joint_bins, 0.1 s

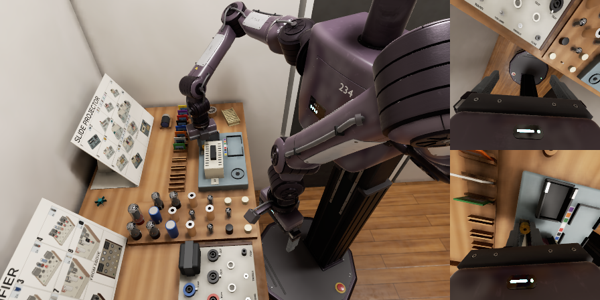R joints 64 82 -97 109 -60 -13 27, 339 -399 61, 0 0 -100, -100 7 0, 20. L joints 136 8 -143 136 -30 8 24, 305 97 197, 0 0 -100, 8 -100 0, 110. Torso joints 836. Base. Camera 540 369 864, -24 -64 -73, -92 40 -4

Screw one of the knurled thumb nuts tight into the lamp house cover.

128 128 128 128 128 128 128 82 128 128 128 128 128 128 128 255 128 128 128 128
